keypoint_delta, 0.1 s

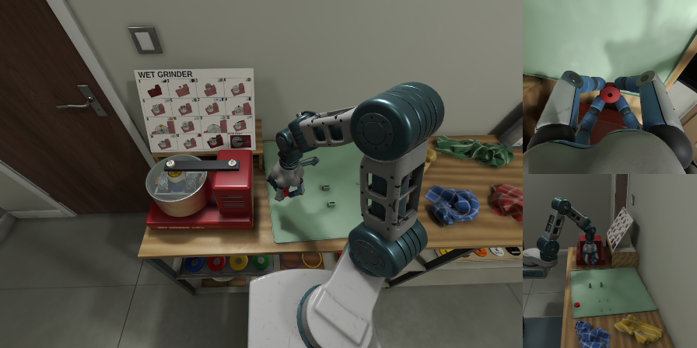R 85 673 445, 0 100 1, -45 0 -89, 29, tips 0 -23 156, 24 0 156, 0 25 156, -24 0 156. Base. Camera 776, 0 79 62, 100 0 0

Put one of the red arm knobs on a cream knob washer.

R480437500489500487512500509t500520489i469500481m500469482r531500482 B500500500
